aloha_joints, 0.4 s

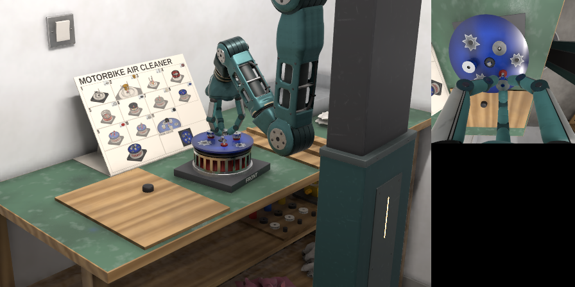R joints 7 -5 142 -15 -99 -164, 350 -62 950, 0 0 -100, -86 51 0, 20, tips 0 -18 152, 16 9 152, -16 9 152. Torso joints 723. Base. Camera -730 1197 1541, 62 -70 -36, -75 -66 0
[0.124, -0.082, 2.471, -0.264, -1.731, -2.859, 0.14, 0.000, -0.018, 0.152, 0.016, 0.009, 0.152, -0.016, 0.009, 0.152, 0.723, 0.000, 0.000, 0.000]

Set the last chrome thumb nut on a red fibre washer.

[0.140, -0.120, 2.428, -0.252, -1.649, -2.850, 0.04, 0.000, -0.012, 0.149, 0.011, 0.004, 0.149, -0.010, 0.002, 0.149, 0.723, 0.000, 0.000, 0.000]
